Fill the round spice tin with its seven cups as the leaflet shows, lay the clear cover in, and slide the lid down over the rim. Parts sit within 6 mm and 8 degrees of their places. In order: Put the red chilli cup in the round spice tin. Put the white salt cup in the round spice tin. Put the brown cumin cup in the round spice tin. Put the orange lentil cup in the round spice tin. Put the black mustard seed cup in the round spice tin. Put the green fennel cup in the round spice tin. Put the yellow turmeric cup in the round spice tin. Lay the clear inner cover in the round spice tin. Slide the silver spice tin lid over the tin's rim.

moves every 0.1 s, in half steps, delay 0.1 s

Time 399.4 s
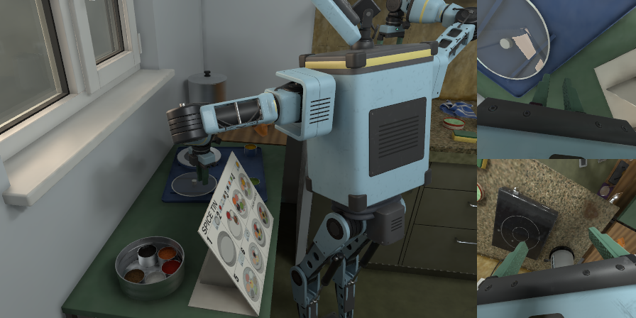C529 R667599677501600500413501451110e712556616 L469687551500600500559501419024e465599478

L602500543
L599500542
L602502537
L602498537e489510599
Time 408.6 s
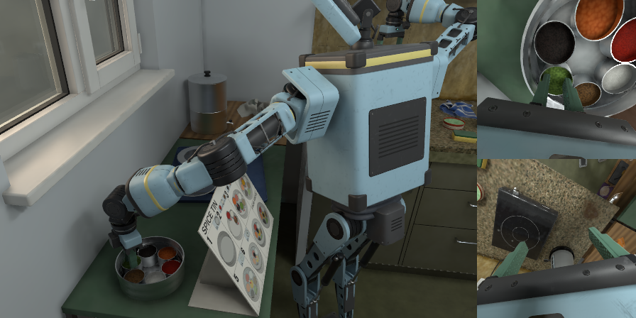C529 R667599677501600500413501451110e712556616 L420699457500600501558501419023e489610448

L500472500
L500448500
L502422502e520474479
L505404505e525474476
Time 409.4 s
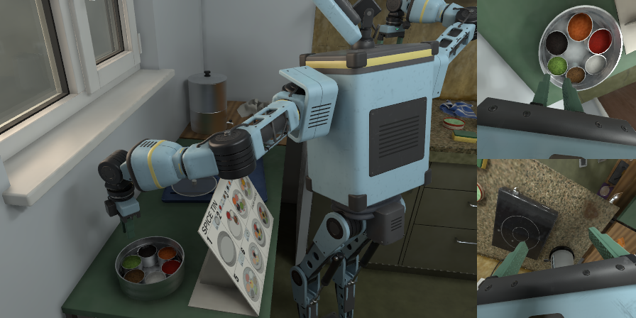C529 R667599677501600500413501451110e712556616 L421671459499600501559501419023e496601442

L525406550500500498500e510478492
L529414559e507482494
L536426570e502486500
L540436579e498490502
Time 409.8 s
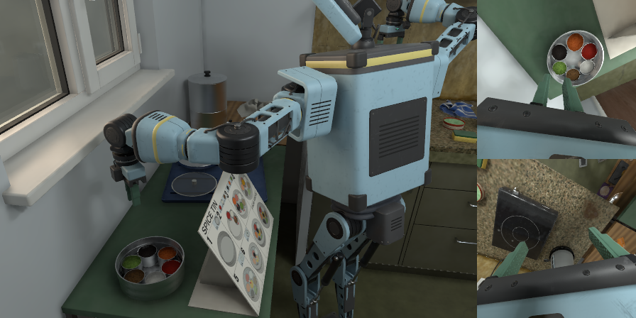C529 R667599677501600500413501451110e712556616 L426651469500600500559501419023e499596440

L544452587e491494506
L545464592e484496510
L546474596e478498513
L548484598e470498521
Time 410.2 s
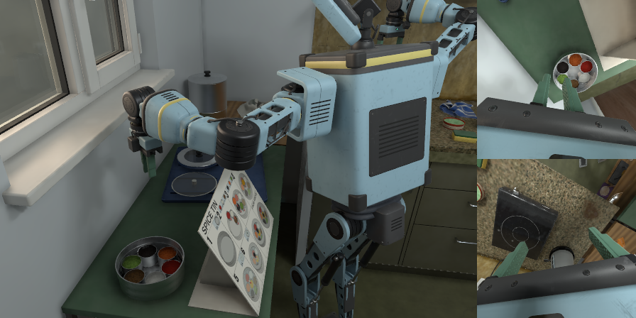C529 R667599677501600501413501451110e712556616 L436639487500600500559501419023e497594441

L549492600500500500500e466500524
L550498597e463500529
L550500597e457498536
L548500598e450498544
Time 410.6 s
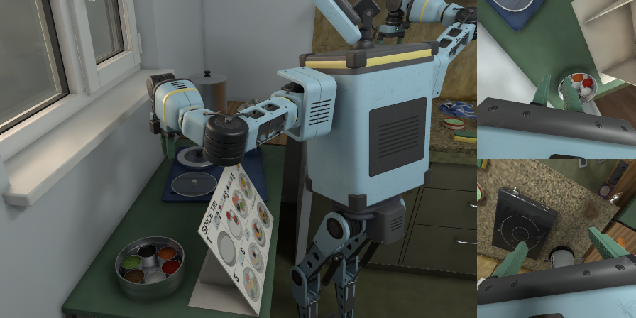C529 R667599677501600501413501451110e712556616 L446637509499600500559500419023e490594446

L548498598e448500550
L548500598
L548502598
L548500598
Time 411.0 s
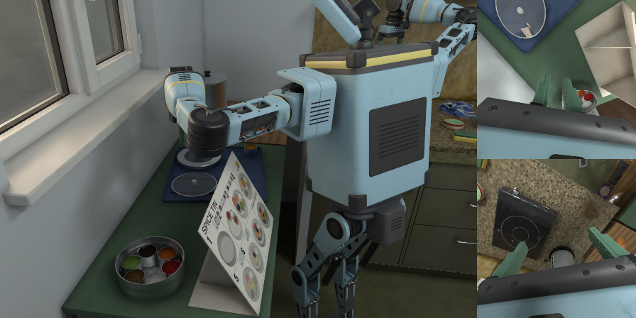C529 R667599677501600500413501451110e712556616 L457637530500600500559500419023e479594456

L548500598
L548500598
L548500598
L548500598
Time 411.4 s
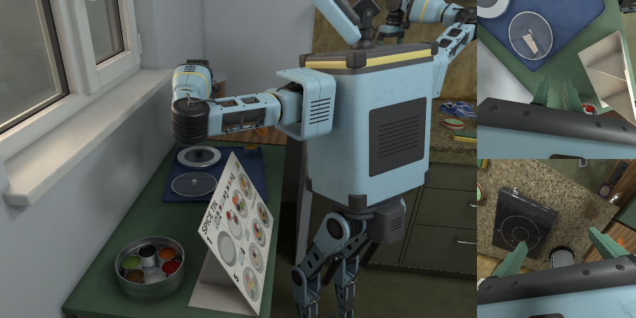C529 R667599677501600501413501451110e712556616 L468637552500600500559500419023e467594475

L548500598500500500500
L548500598e476496612
L550500597
L548498598
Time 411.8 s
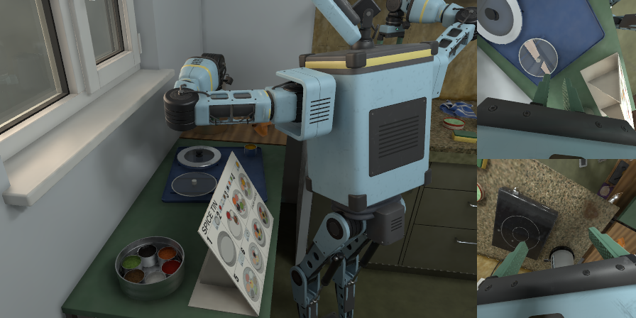C529 R667599677501600500413501451110e712556616 L478637573500600500559500419023e459595499

L548500598
L548500598
L548502598
L548506598
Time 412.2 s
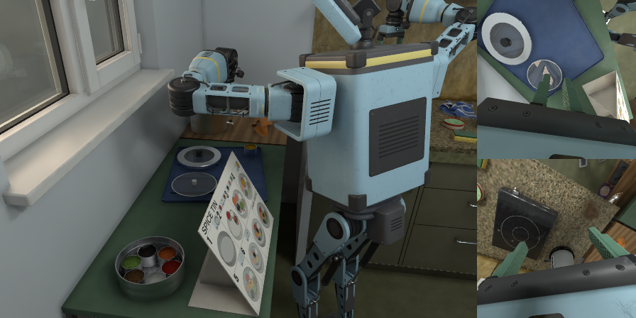C529 R667599677501600500413501451110e712556616 L489637594500600500559500419023e459594524

L550512597e532496599
L548518596
L545528592
L544542589
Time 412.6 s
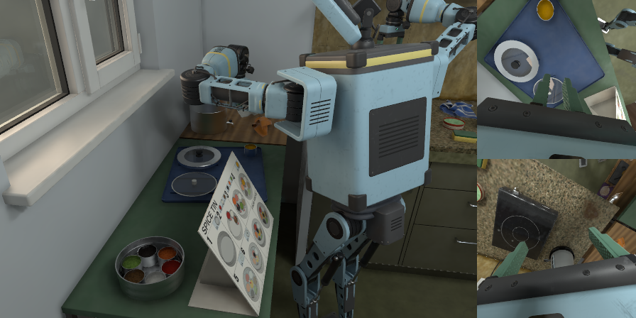C529 R667599677501600501413501451110e712556615 L500639616500600500559500419023e466594546

L541556583
L534562572
L520542543
hold
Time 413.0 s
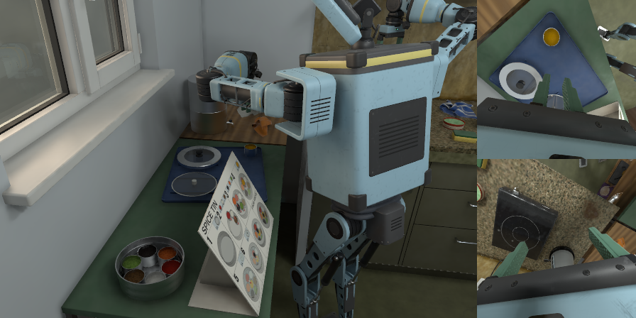C529 R667599677501600500413501451110e712556616 L509650634500600499559499419023e476599563

L498500500
hold
L501508504
L511542522
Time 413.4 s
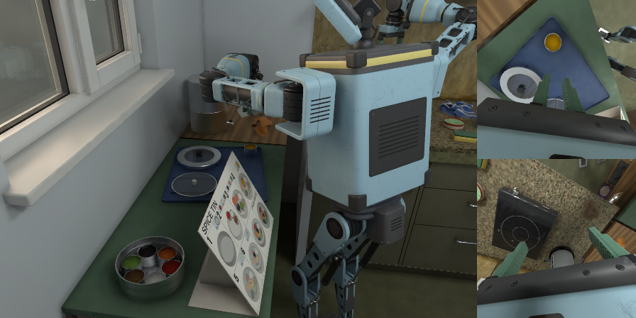C529 R667599677501600501413501451110e712556616 L510652635500600500559500419023e478600564

L521578540
L521600540
L516602533
L509598521
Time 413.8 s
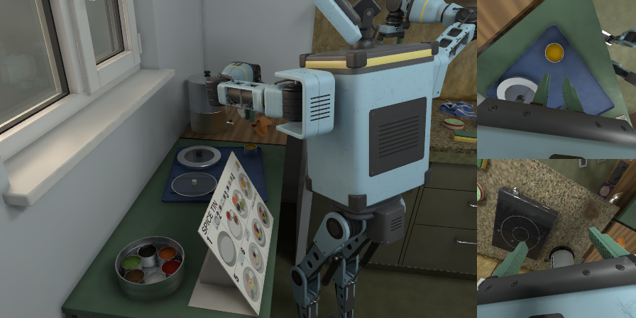C529 R667599677501600500413501451110e712556616 L513666642500600500559500419023e484607570

L505588511
L503572505
L503554503
L500530502
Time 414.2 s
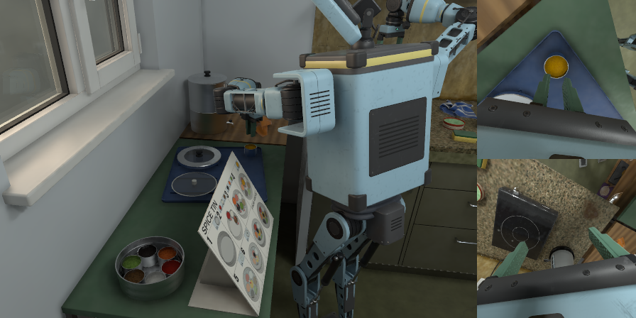C529 R667599677501600501413501451110e712556616 L515685645500600500559500419023e490616573

hold
hold
L500518500500500500493
L500536500
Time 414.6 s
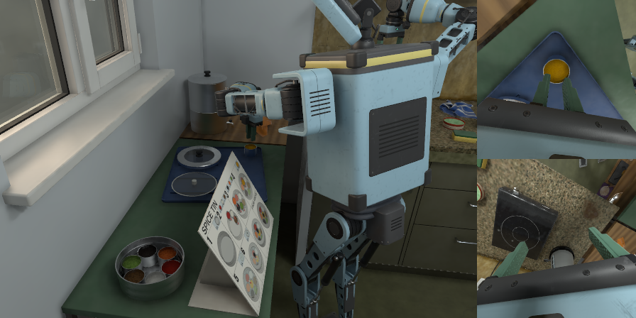C529 R667599677501600501413501451110e712556616 L515689646500600500559500419023e491618573

L500542500
L500536500
L500530500
L500522500
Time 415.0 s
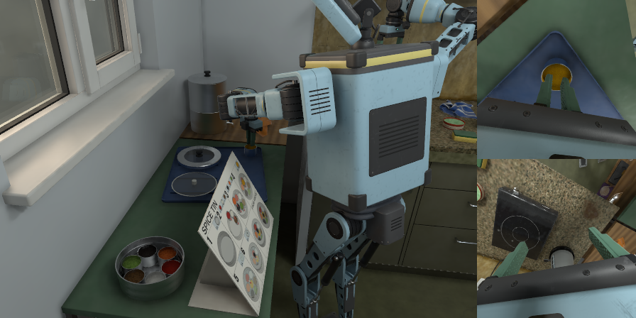C529 R667599677501600500413501451110e712556616 L515697646500600500559500419016e493622573

L500512500
hold
L500500500
hold
L500500500500498500526
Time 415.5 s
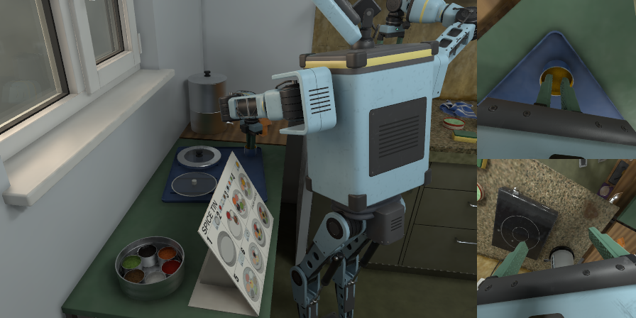C529 R667599677501600500413501451110e712556616 L515700646500600500559500419016e494623574

hold
L502500500500498500500
L502500500500498500500
L500500500500498500500
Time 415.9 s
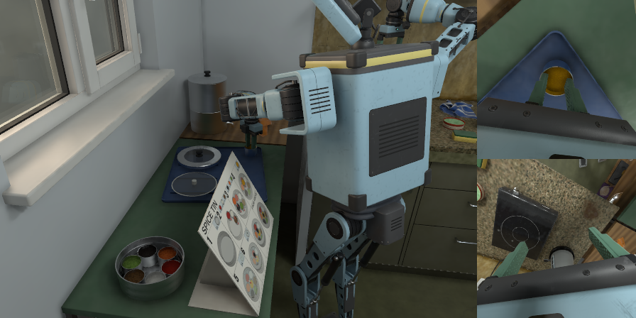C529 R667599677501600500413501451110e712556616 L515700646500600500560500420031e494623574

hold
L500494500500498500500
L500474500
L500448498
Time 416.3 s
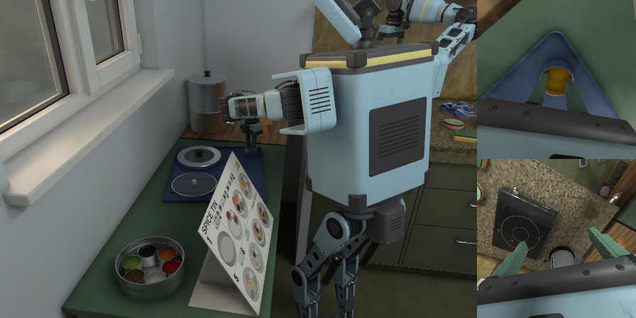C529 R667599677501600500413501451110e712556616 L515699645500600500561500421032e494623573

L495424487
L487414470
L475430442
L465456416
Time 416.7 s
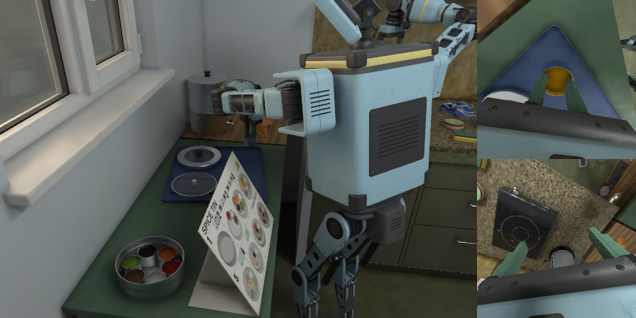C529 R667599677500600500413501451110e712556616 L513683641500600501561501421032e487616570

L460480402
L457494399
L459502396
L459502396
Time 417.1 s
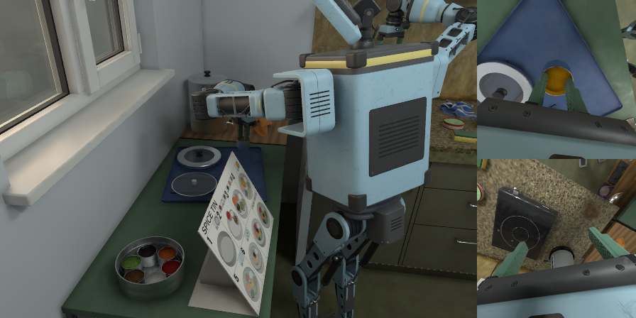C529 R667599677500600500413501451110e712556616 L504679620500600501561501421032e472613553

L459502398
L457502399e462482402
L457502397498502500500
L459500396
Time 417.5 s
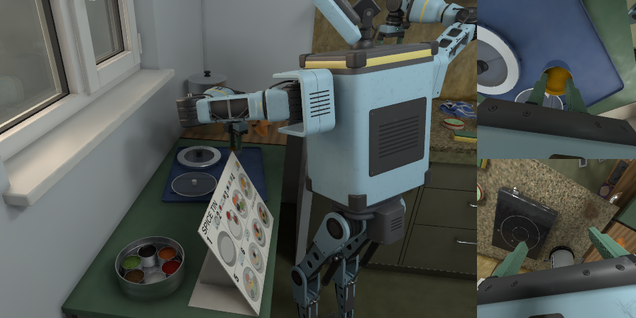C529 R667599677500600500413501451110e712556616 L495679598500600501561501421032e462611532

L459498398
L460500400
L458500401
L457500399
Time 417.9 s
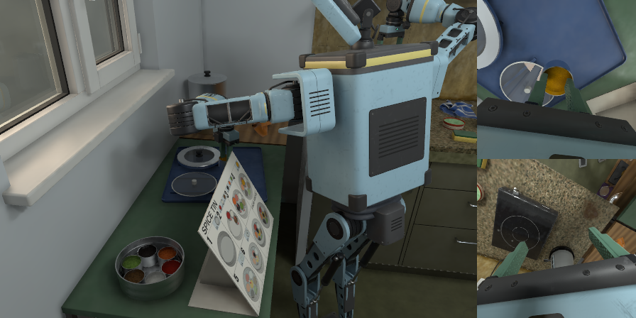C529 R667599677500600500413501451110e712556616 L486679576500600501560501420032e459607508

L459500398
L459500398
L460498400
L460498400
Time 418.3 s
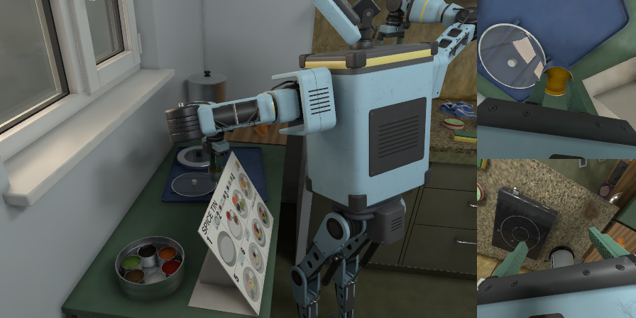C529 R667599677500600500413501451110e712556616 L477679554500600501560501420032e463601484

L460500400
L460500400
L457500399500502500500e556468422
L457500399e560472427
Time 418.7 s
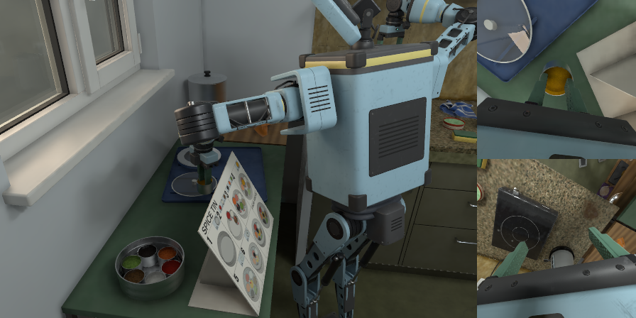C529 R667599677500600500413501451110e712556616 L468679532500600500560501420032e473593464

L460500400e558472438
L459500398e554472449
L458498401e552474456
L460500400e548478465
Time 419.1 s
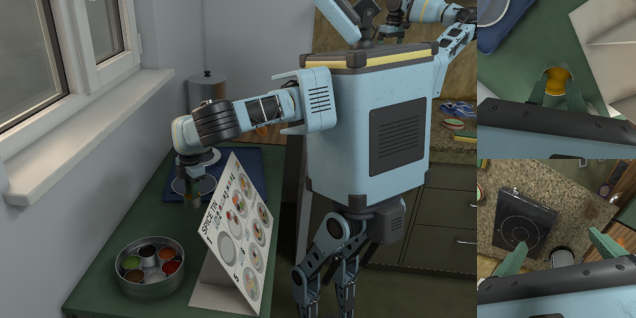C529 R667599677500600501413501451110e712556616 L459679510500600501559501420032e486586450

L458500401e545482470
L457498399e540488475
L458498401500500500500e534492478
L460500400e527496482
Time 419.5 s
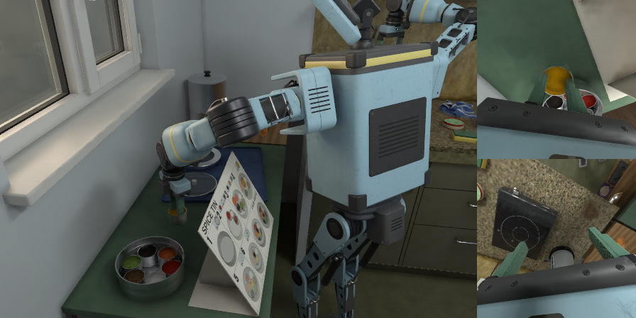C529 R667599677500600500413501451110e712556616 L450679488500600500559501420032e496582443

L460500400e522502487
L458500401e516506490
L462500410e509510494
L466500419e505512495
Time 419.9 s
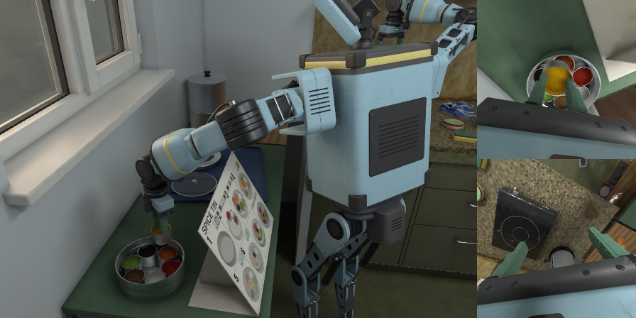C529 R667599677501600500413501451110e712556616 L441679467500600500559500420032e501583440

L476506436e500514498
L481510453
L489506476
hold
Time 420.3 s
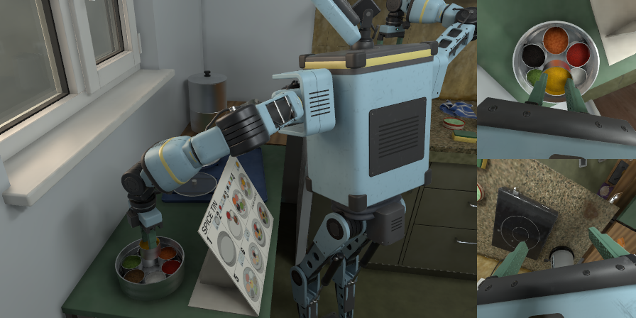C529 R667599677500600500413501451110e712556616 L436681454500600500559500420032e501586439

hold
hold
L500500498
hold
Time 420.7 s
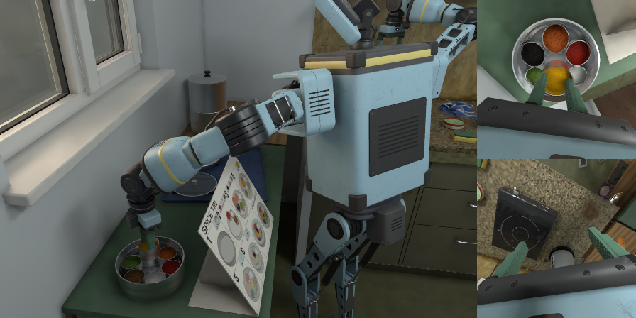C529 R667599677500600500413501451110e712556616 L436681454500600500559500419032e501586439

hold
hold
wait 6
L500522502
L501546504
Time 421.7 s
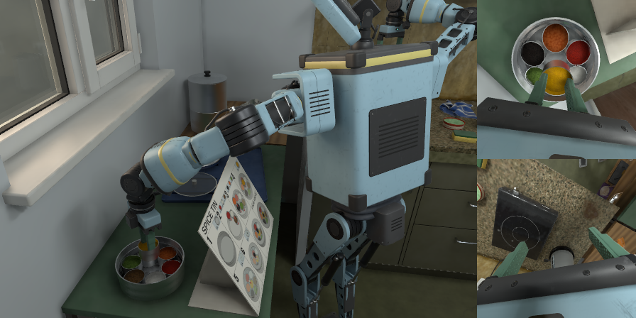C529 R667599677501600500413501451110e712556616 L435681454500600500559500420032e501586439

L499556504
L498554502
L500550500
L502544500e485524507
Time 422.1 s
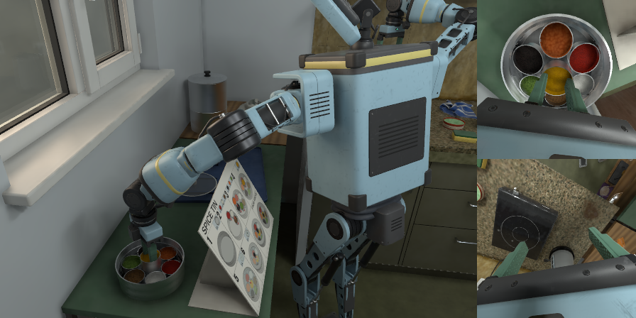C529 R667599677501600500413501451110e712556616 L435693454500600500559500420032e497590442

L502534500e491522504
L500524500
L500514500
hold
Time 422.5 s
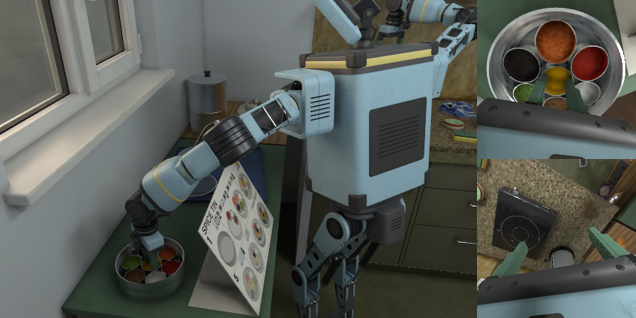C529 R667599677501600500413501451110e712556616 L435700454500600500559500419032e494594443

hold
hold
L500498500500500498490
L500498500500500498490
L500496500
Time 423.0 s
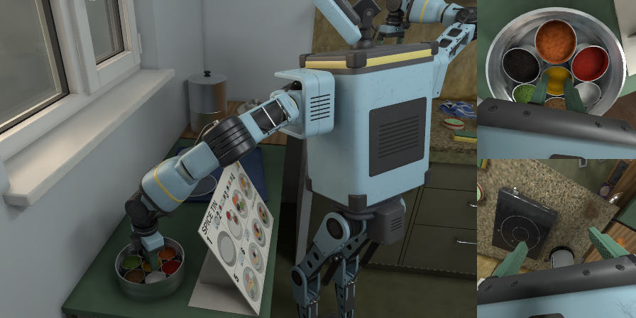C529 R667599677501600500413501451110e712556616 L435700454500600500559500419022e494595443

L502492500
L500474500
L501454506
L505444532
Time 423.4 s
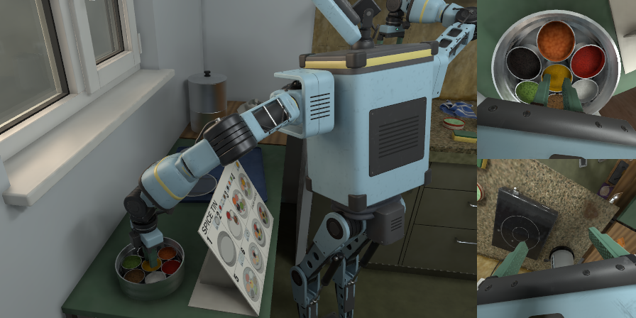C529 R667599677501600500413501451110e712556616 L435696455500600500559500420022e494593443

L509448559
L512468583e498482502
L515490597e486496511
L515500603e474500520
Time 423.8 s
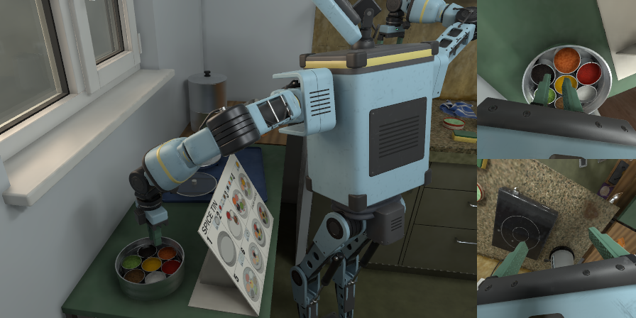C529 R667599677501600501413501451110e712556616 L438687469500600500559500420022e496587442

L517502603e468502523
L517500605e465506526
L517500603e463510529
L517502603e460514533
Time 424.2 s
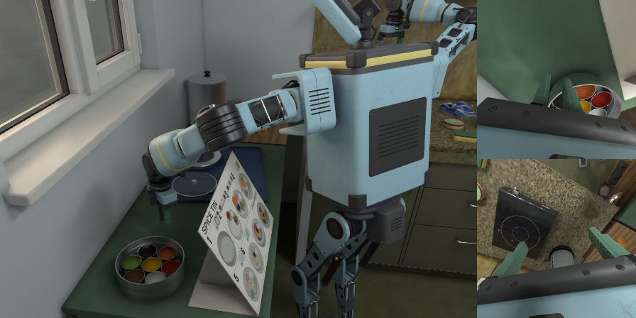C529 R667599677501600501413501451110e712556615 L441687491500600500559500420022e489587447

L517500603e459516538
L517500603500502500500e457518544
L517500603e455520549
L517500605e455522555
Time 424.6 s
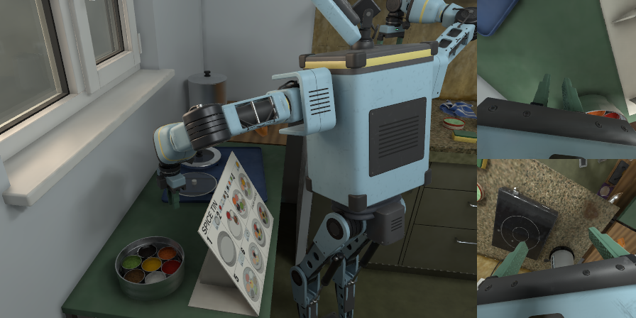C529 R667599677501600500413501451110e712556616 L445687514500600500559499419022e480591455

L517500603e457524557
L518502600
L515498605
L517502603
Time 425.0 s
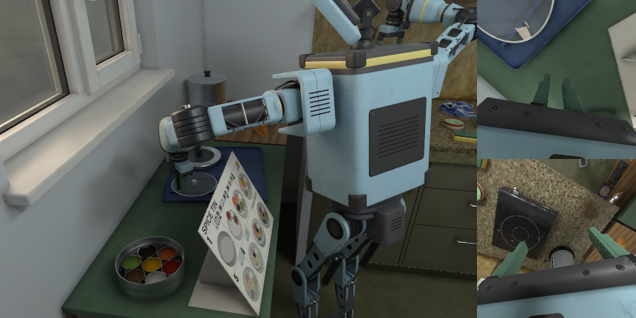C529 R667599677501600501413501451110e712556616 L449687536500600500559500419022e471596468

L517500603
L517500603
L516500601
L514500593
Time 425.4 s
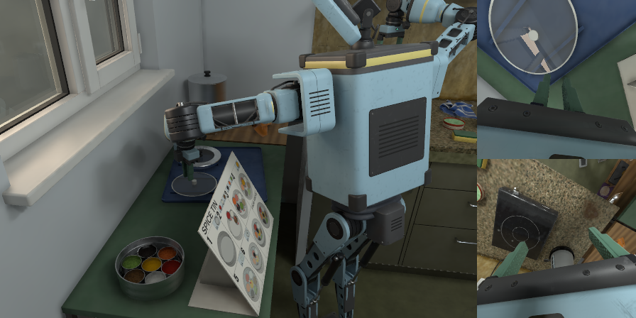C529 R667599677501600500413501451110e712556616 L452687559501600500559500419022e463601485

L514502581
L510510563
L508514543
L505510521
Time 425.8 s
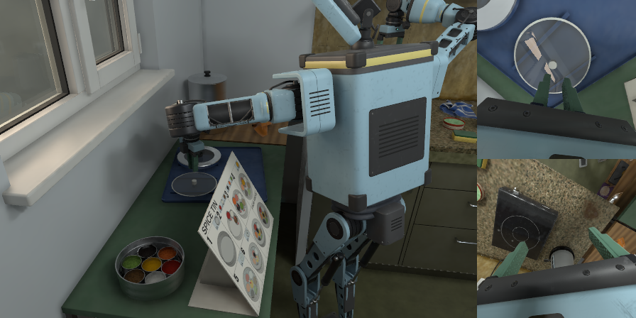C529 R667599677501600500413501451110e712556616 L455689575501600500559499419022e460605501

hold
L500500500e498492502
hold
hold
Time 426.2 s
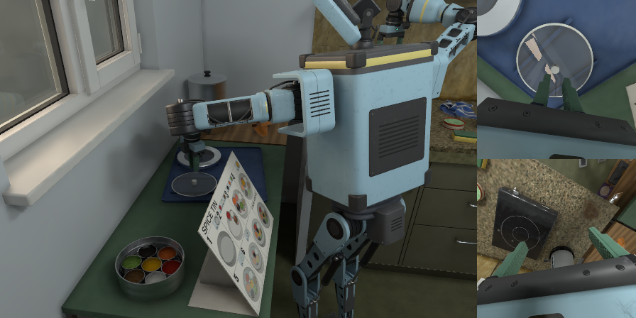C529 R667599677501600501413501451110e712556616 L455689576500600500559500419022e459606504

L498520500500500500523
L495540503
L496548501
L498544502
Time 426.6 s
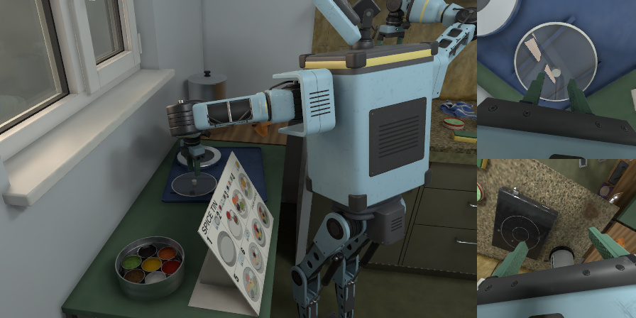C529 R667599677501600500413501451110e712556616 L455695577500600500559500419045e459607506

L498540500
L498534500
L500528500
L500522498
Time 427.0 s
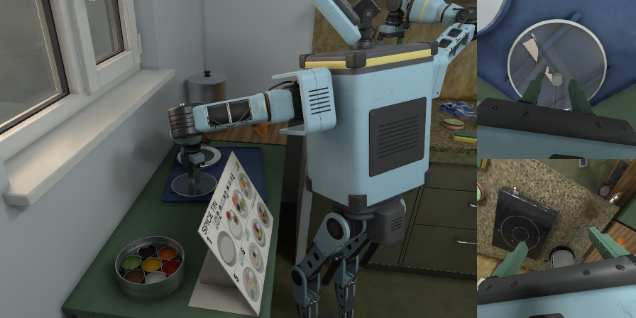C529 R667599677501600500413501451110e712556616 L455703577501600500559500419045e460610509

L500512500
hold
hold
hold
L502500498500502502460
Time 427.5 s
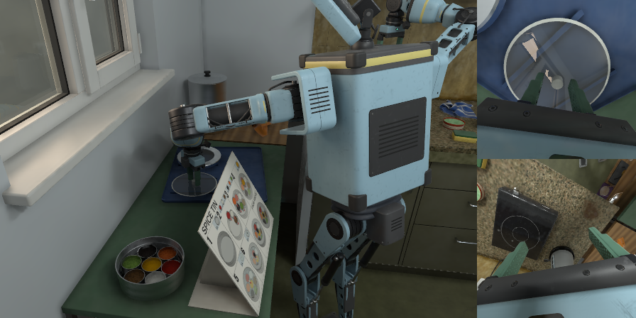C529 R667599677501600500413501451110e712556616 L455705577500600500559500419045e460612510

L502500498500502502460
L502500498498502500463
hold
L500500500500502500500
